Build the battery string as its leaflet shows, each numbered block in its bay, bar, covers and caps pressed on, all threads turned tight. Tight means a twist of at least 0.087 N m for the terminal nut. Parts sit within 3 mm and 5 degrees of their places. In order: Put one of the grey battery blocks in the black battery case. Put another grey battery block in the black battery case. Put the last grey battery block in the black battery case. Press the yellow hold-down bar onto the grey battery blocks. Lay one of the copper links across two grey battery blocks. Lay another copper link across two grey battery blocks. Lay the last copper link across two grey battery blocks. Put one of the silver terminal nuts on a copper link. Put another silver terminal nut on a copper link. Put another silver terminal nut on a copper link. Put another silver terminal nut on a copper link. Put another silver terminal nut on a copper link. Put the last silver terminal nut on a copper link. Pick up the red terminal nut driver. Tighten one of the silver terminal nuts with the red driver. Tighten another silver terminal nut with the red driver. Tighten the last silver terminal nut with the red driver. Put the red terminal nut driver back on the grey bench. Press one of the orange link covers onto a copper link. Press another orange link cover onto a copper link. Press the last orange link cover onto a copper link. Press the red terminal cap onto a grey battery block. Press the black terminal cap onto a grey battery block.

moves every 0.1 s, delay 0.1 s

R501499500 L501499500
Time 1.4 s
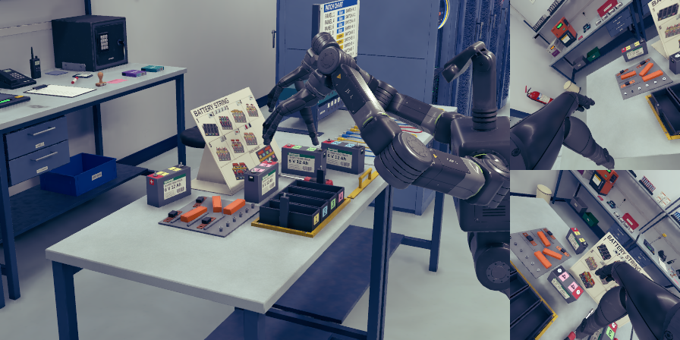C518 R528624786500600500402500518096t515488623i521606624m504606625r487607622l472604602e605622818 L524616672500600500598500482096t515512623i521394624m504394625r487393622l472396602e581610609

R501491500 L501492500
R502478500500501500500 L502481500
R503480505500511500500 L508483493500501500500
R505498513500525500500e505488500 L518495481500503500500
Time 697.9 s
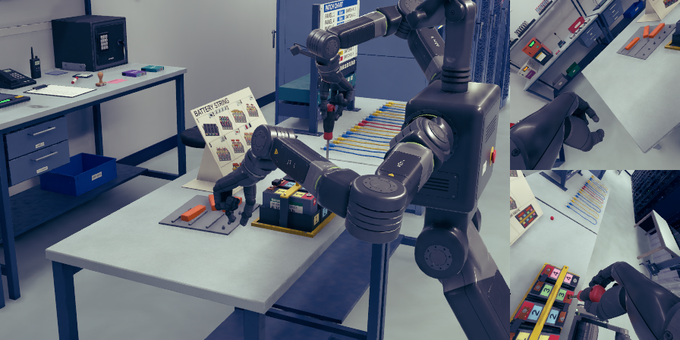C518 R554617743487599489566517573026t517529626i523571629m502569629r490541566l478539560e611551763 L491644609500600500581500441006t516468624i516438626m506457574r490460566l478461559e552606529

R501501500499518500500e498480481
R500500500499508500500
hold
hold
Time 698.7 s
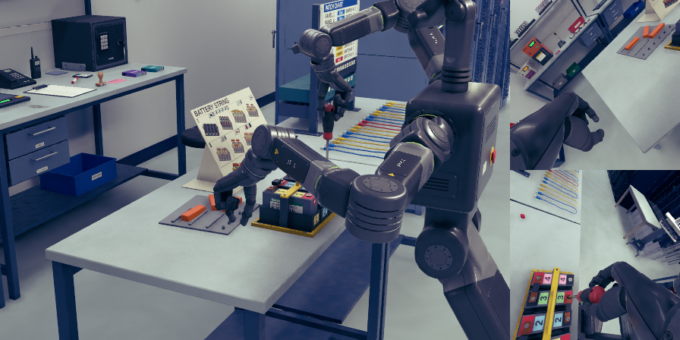C518 R554617743485599492582517555028t516525626i523569628m502567629r490541566l478539560e610546758 L491644609500600500581500441006t516468624i516438626m506457574r490460566l478461559e552606529

R501501501500498500500t501501500i500504500m500503500
R501501501500498500500t500499500i499503500m500503500
R501500501499496500500t500496499i499504499m499504499
R500499501499494501500t499493499i499505498m502505498
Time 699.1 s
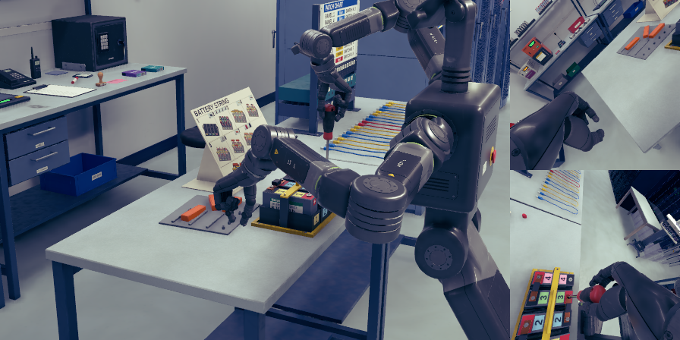C518 R554618743485599492581517556032t517526626i523574629m502571629r490541566l478539560e610546758 L491644609500600500581500441006t516468624i516438626m506457574r490460566l478461559e552606529

R500499501500489501500i501503498m503504497
R500499502500482501500t499497499i501499498m504501497
R500499502499467500500i501497499m502499499e511501507
R499500502499453500500m501498499
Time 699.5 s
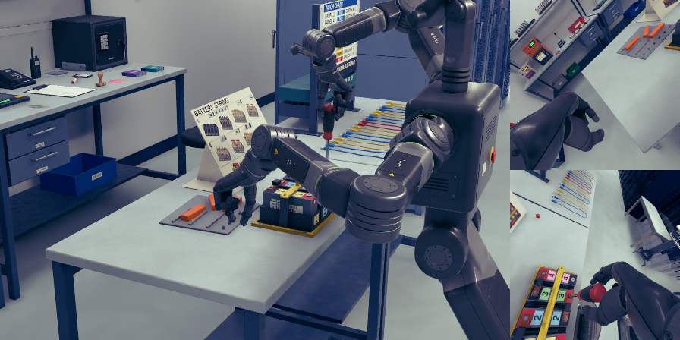C518 R554618743486598489571518568042t516519625i523577626m505575626r490541566l478539560e612547760 L491644609500600500581500441006t516468624i516438626m506457574r490460566l478461559e552606529

R499499502499445501500t499501500i500498500
R499499502499444501500e528514520
R499499502499444500500
R499499501499444500500
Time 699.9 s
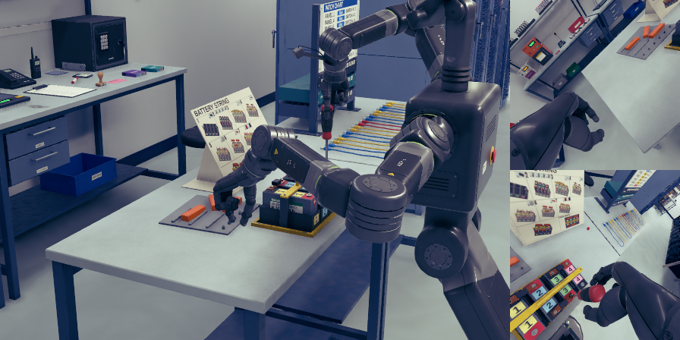C518 R553618743498598480506520598038t515520624i523574626m506574625r490541566l478539560e621551766 L491644609500600500581500441006t516468624i516438626m506457574r490460566l478461559e552606529

R499500501499444499500e528524520
R499500501499445499500
R499499500499444499500
R500500500499444499500e518525513
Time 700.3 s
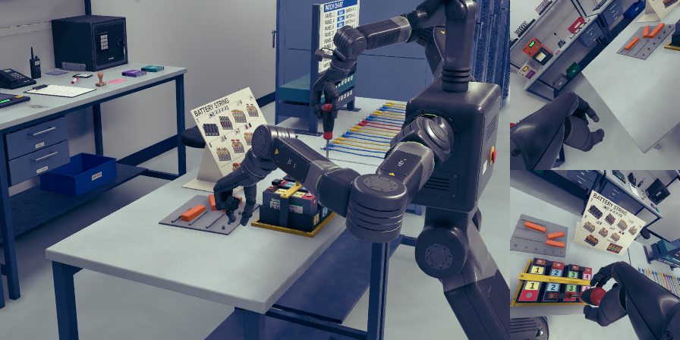C518 R553617744514598484433522571038t515521624i523573626m506574625r490541566l478539560e632560774 L491644609500600500581500441006t516468624i516438626m506457574r490460566l478461559e552606529

R501499500499444499500
R501499499500444499500
R501500499500444499500e498514506
R501500499501443499500
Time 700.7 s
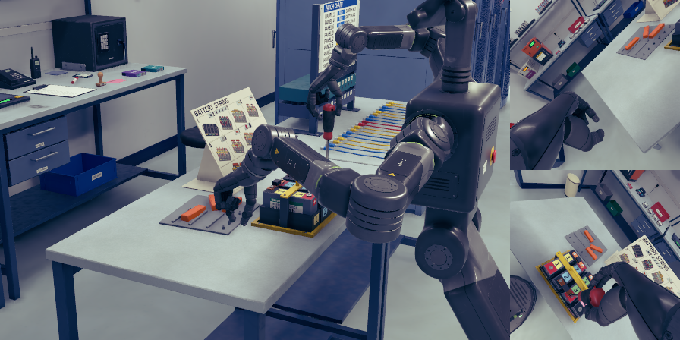C518 R554617744524597499403524501038t515521624i523573626m506574625r490541566l478539560e636570779 L491644609500600500581500441006t516468624i516438626m506457574r490460566l478461559e552606529

R502499499501444499500
R503500499501444499500e482506501
R503500499501444499500
R503500499501444499500
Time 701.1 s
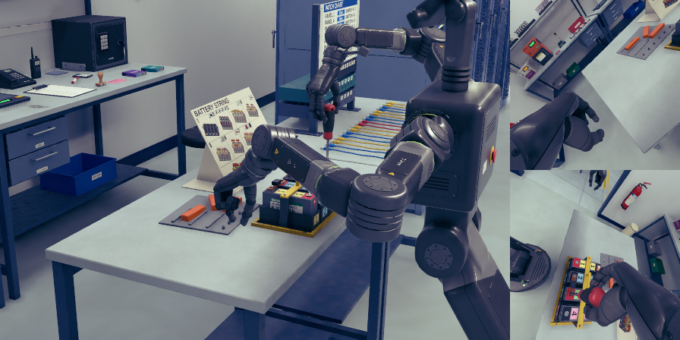C518 R555617744518597519434526430038t515521624i523573626m506574625r490541566l478539560e631574780 L491644609500600500581500441006t516468624i516438626m506457574r490460566l478461559e552606529

R503500500502444500500e476502497
R503500501502444500500
R504499502502444500500e477499495
R503499502501443500500e479499495
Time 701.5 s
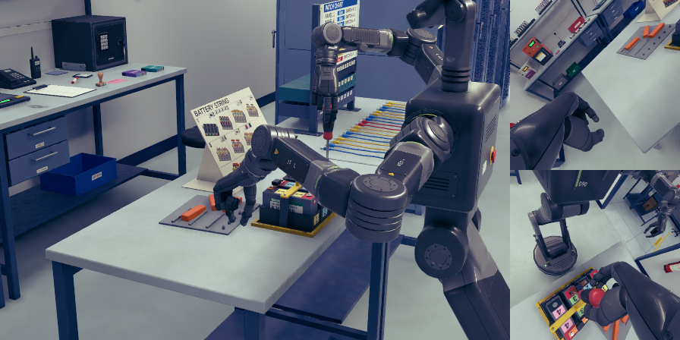C518 R555617744498596528505528404038t515521624i523573626m506574625r490541566l478539560e622575779 L491644609500600500581500441006t516468624i516438626m506457574r490460566l478461559e552606529

R503499502501444501500
R503500503501444501500e483501495
R502500504501445501500e489494494
R501499504501448501500e496483492
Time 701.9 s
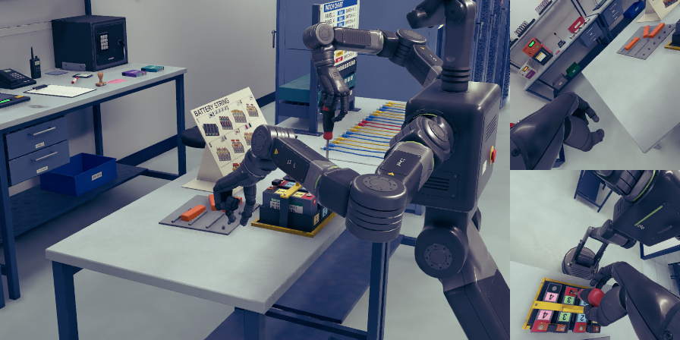C518 R555617744477595519573530438038t515521624i523573626m506574625r490541566l478539560e614575778 L491644609500600500581500441006t516468624i516438626m506457574r490460566l478461559e552606529

R501499502501466501500e500484494
hold
R501500501
hold
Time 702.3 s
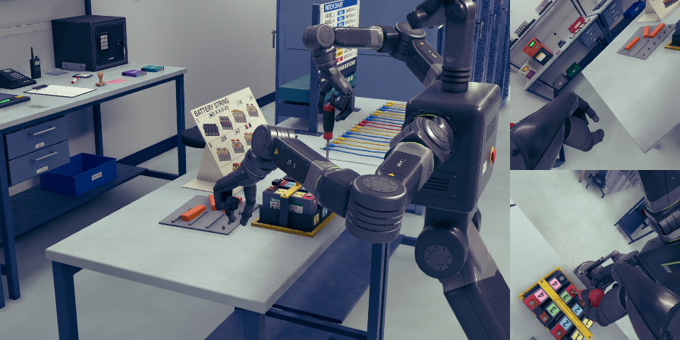C518 R555617744469595506593531481038t515521624i523573626m506574625r490541566l478539560e613570776 L491644609500600500581500441006t516468624i516438626m506457574r490460566l478461559e552606529

hold
hold
R501499500500505500500t500505500i500493500m500495500
R501499500500514500500t500511500i500488500m500489500
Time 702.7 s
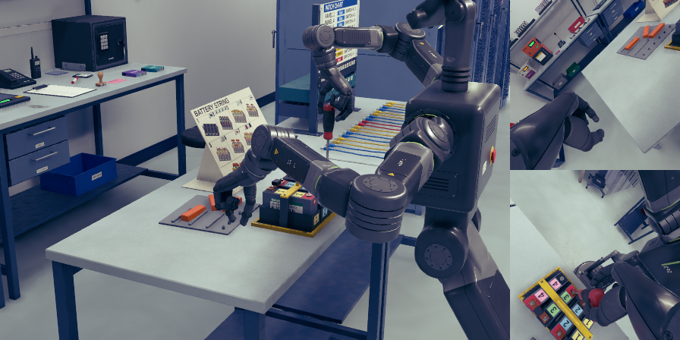C518 R555617745470595506593531481038t515521624i523573626m506574625r490541566l478539560e613570776 L491644609500600500581500441006t516468624i516438626m506457574r490460566l478461559e552606529

R500499499500531500500t500506500i500497499m501494500e505496500
R499500498500547500500t501505498i500498498m500501499r500500499l501500499
R499500497499556500500t502511497i499497498m500500498r500500497l501500497
R499500498499557500500t503514497i499494499m500497498e516499504
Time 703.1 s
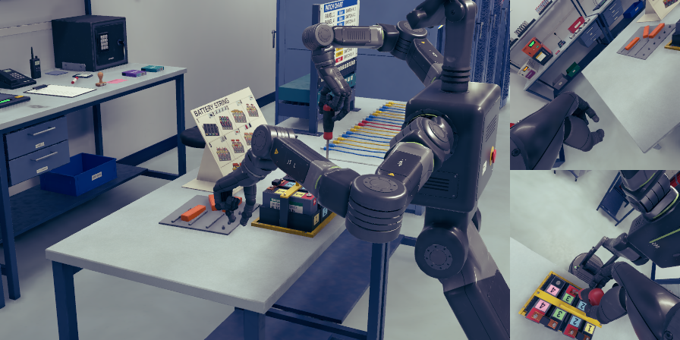C518 R555617744475595518578531445031t514523625i524569625m506569626r490541566l478539560e615569776 L491644609500600500581500441006t516468624i516438626m506457574r490460566l478461559e552606529

R498499499500557500500t502510498i499494499m500495498r500500497l501500497
R498499499500557501500t502511497i499492498m500492498r500500497l501501497e520495502
R497499499500557501500
R497499500500557501500r500500497l500500498e522494501
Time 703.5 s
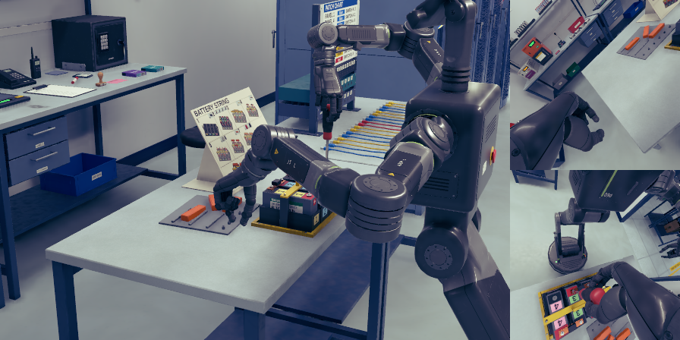C518 R555617744497595531512531406026t515527624i524567625m506569624r490540562l479539556e621568777 L491644609500600500581500441006t516468624i516438626m506457574r490460566l478461559e552606529

R497499501500557500500i499494499l500500498
R498499502500557500500r500501497l500500498e520491499
R498499503500557501500
R498499503500557501500e516486494
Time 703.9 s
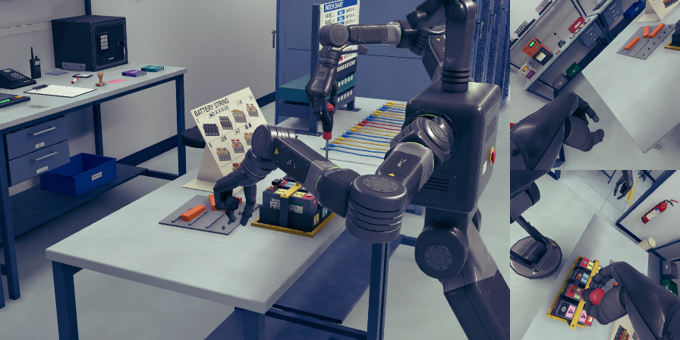C518 R554617744521595524438531428026t515527624i524567625m506569625r490540559l479540553e630566777 L491644609500600500581500441006t516468624i516438626m506457574r490460566l478461559e552606529

R499499503500557500500t501511498r499501498l500501499
R499499503500557500500t501508499i499496499m500495499e504495498
R499499504500556500500
R500499505499558500500t501509498r500501499l500501499e495498499
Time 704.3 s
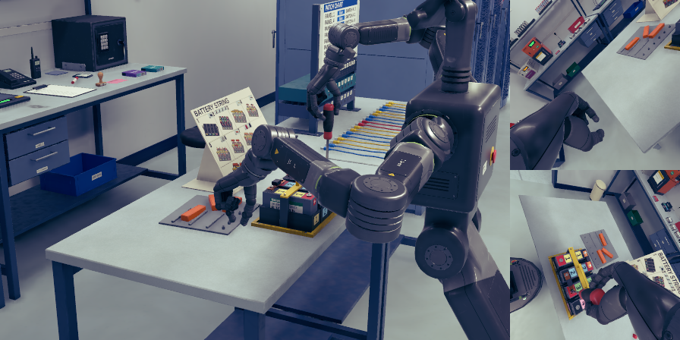C518 R554617744531595501405531497026t515526624i524567625m506569625r490542557l479541552e635562775 L491644609500600500581500441006t516468624i516438626m506457574r490460566l478461559e552606529

R501499504500558500500t502511497i499495499e491493495
R501500504500558500500t502512497i499494499m499494498e487492494
R502500503500557499500t502513497m499493498e484489492
R503500502499557499500
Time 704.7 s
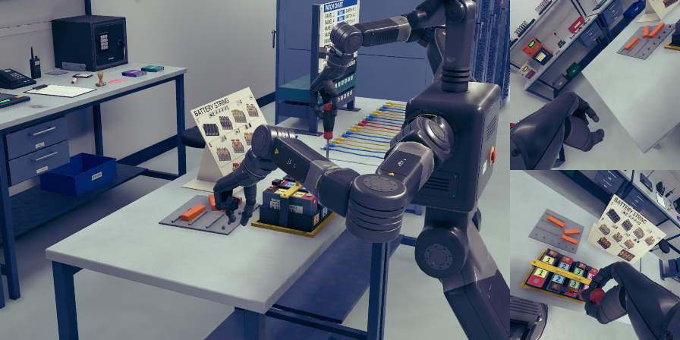C518 R554617745521595478433530568026t515527624i523567625m506569625r490543556l478541551e632559774 L491644609500600500581500441006t516468624i516438626m506457574r490460566l478461559e552606529

R503500502500557500500
R504500502500557500500e483482485
R504500501499558499500e483482484
R504499500499557499500t501510497i500495498m500495498e484485485
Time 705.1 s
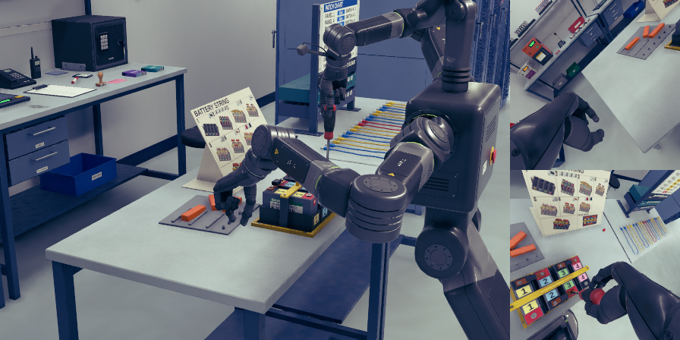C518 R554617745498595470505531595026t515527624i523567625m506568625r490543556l478541551e625553769 L491644609500600500581500441006t516468624i516438626m506457574r490460566l478461559e552606529

R503499500500557500500t501509498i500496499e486489488
R503500500500554500500t501508498
R502500500499534500500t501510498
Rt501508498m500496499
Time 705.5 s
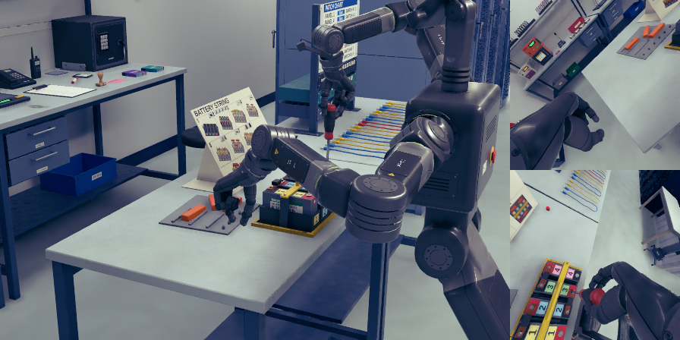C518 R555617745476595481573531562026t515526624i524567625m506568625r490543556l478541551e619548764 L491644609500600500581500441006t516468624i516438626m506457574r490460566l478461559e552606529

hold
R501499501500500500500
hold
hold
R500499502500494501500t501506499i499497499m500497499
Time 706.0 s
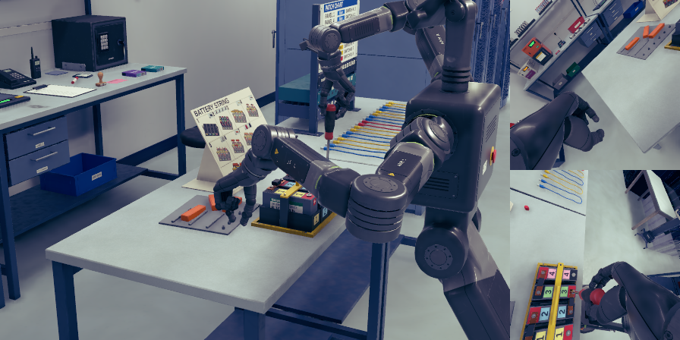C518 R555617745474595483580531552026t515526624i524567625m506568625r490543556l478541551e618548763 L491644609500600500581500441006t516468624i516438626m506457574r490460566l478461559e552606529

R500499502500486501500t500502500i500499500m500499500
R499500502500469500500t500499500i500501500m500501500e507503505
R498500502500453500500t500499500i500501500m500502500
R497499502500445500500t500498500i500502500m500502500
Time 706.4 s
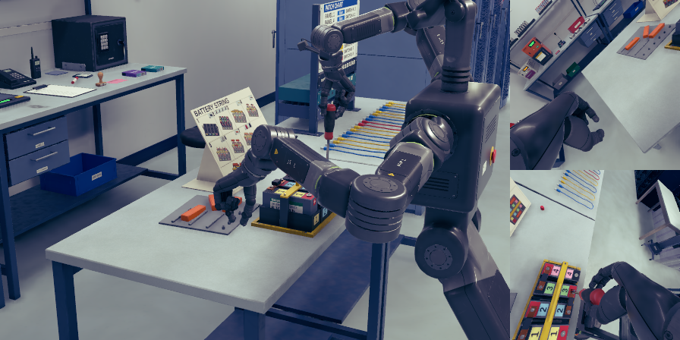C518 R555617745479595478565531569028t515525624i524567625m506569625r490543556l478541551e619549765 L491644609500600500581500441006t516468624i516438626m506457574r490460566l478461559e552606529

R497500501500444500500t500498500i500503500m500503500e515513513
R497500501500443500500t500497500i500504500m500503500
R497500500500442500500t499497500m500503500
R498500499500444500500i500502500m500501500r500499501l500499501e516518514
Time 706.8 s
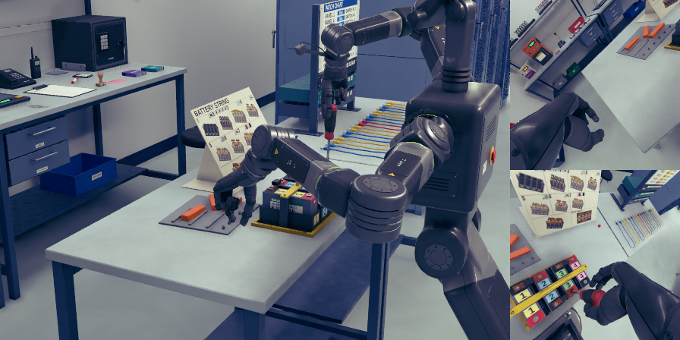C518 R554617745502595469494531595034t516523624i524571625m506572625r490543556l478541551e625555770 L491644609500600500581500441006t516468624i516438626m506457574r490460566l478461559e552606529

R498499498500443500500r500498502
R498499497500443501500i500501500r500498503l500499501e513518511
R499500497500443501500r500499506l501499505
R500500497500443500500r500500504l501499504
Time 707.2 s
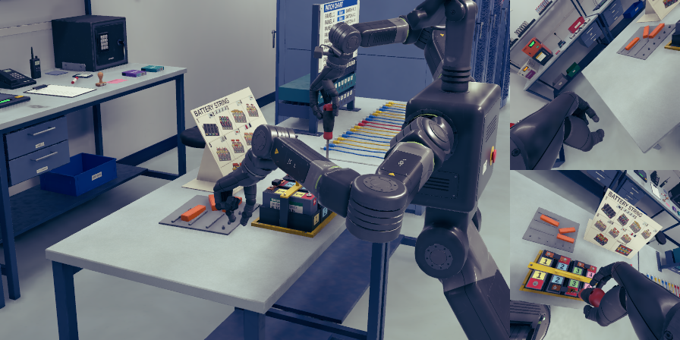C518 R554617744524595480426531560038t515521624i524573625m506573625r490541558l478540552e631562775 L491644609500600500581500441006t516468624i516438626m506457574r490460566l478461559e552606529

R501500498500443500500r500500503e503515507
R501500498500444501500r500500502l500500502
R502499497500443501500r500500502
R502499498500442500500m501500500r500500502l500500502
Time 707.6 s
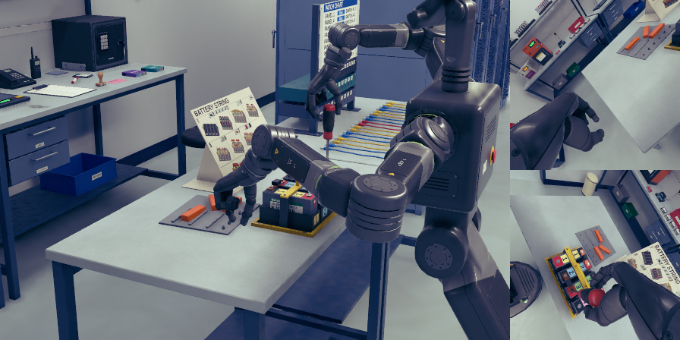C518 R554617744531595504406531487038t515521624i524573625m506573625r490540562l478539556e632569779 L491644609500600500581500441006t516468624i516438626m506457574r490460566l478461559e552606529

R503499499500443500500r500500502e486507501
R503500499500442500500r500500502l500500502
R504500499500443500500
R504500500500444500500l501500501e481503498
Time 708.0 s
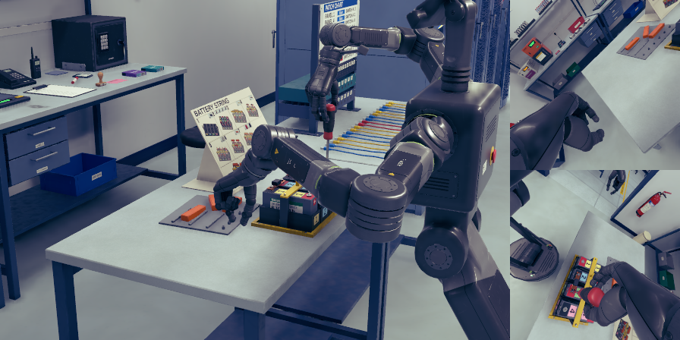C518 R554617744517595526447531421038t515521624i524573625m507573625r490540565l478539558e627573780 L491644609500600500581500441006t516468624i516438626m506457574r490460566l478461559e552606529

R504500501500443500500e481501497
R504500502500443500500e480501496
R504500502500443500500e481502496
R503499503500444500500e482503496
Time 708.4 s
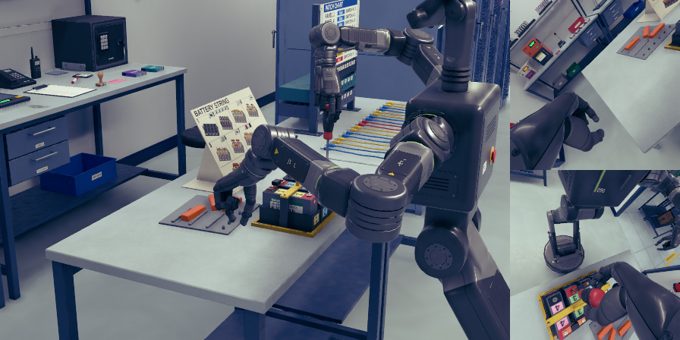C518 R555617744492595530523531408038t515521624i524573625m507573625r490540566l479539559e619575779 L491644609500600500581500441006t516468624i516438626m506457574r490460566l478461559e552606529

R502499504501443500500
R502500504501443500500e487496495
R501500504500446500500e495484493
R501499503500466500500e499482493
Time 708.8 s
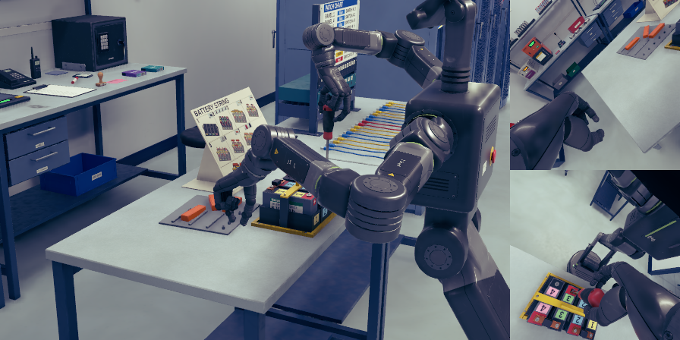C518 R555617744472595515583531454038t515521624i524573625m507573625r490540566l479539559e613575777 L491644609500600500581500441006t516468624i516438626m506457574r490460566l478461559e552606529

R501499501500487500500
hold
hold
hold
